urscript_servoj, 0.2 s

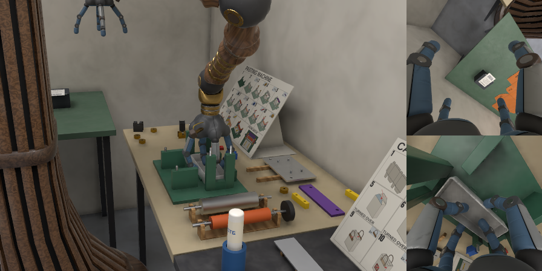R joints 44 74 -137 112 52 -57 -2, 455 -182 40, -1 0 -100, 1 100 0, 38, tips 0 -31 175, 42 0 178, 0 27 173, -42 0 178. L joints 14 93 100 130 -86 -80 -54, 204 661 383, 0 0 -100, 0 -100 0, 195, tips 0 110 179, 110 0 179, 0 -110 179, -110 0 179. Torso joints 543. Base. Camera 51 -1338 605, 30 89 -35, 95 -31 2
servoj([0.7627, 1.2955, -2.3864, 1.9631, 0.9086, -1.0005, -0.0419]) # right
rq_move(206) # right
set_thumb([0.000, -0.031, 0.175]) # right
set_index([0.042, 0.000, 0.178]) # right
set_middle([0.000, 0.027, 0.173]) # right
set_ring([-0.042, 0.000, 0.178]) # right
servoj([0.2437, 1.6271, 1.7455, 2.2702, -1.5012, -1.4029, -0.9445]) # left
rq_move(0) # left
set_thumb([0.000, 0.110, 0.179]) # left
set_index([0.110, 0.000, 0.179]) # left
set_middle([0.000, -0.110, 0.179]) # left
set_ring([-0.110, 0.000, 0.179]) # left
set_torso([0.543])
set_base([0.000, 0.000, 0.0000])

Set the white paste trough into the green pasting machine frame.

rq_move(160) # right
set_thumb([0.000, -0.050, 0.179]) # right
set_index([0.048, 0.000, 0.178]) # right
set_middle([0.000, 0.049, 0.179]) # right
set_ring([-0.049, 0.000, 0.179]) # right
set_base([0.000, 0.000, -0.0002])
